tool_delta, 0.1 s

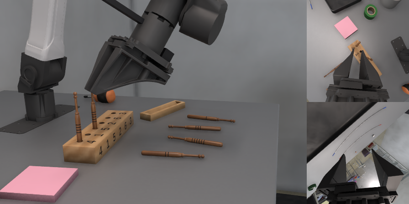R -271 115 66, 69 71 16, 36 -53 77, 75. L -97 119 545, -51 81 -29, -50 0 86, 22. Camera 233, -1 26 96, 100 4 0

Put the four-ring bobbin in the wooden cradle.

L501500501500500500500
